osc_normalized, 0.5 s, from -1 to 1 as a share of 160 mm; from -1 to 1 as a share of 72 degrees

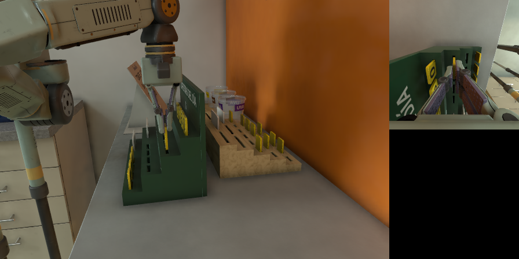R 521 -131 179, 0 -1 -100, -100 -2 0, 4. Base. Camera 504 -763 359, 13 95 -30, 99 -14 -4

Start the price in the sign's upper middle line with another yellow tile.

[0.006, 0.001, -0.047, 0.007, -0.007, -0.007, 1.00, 0.000, 0.000, 0.000]
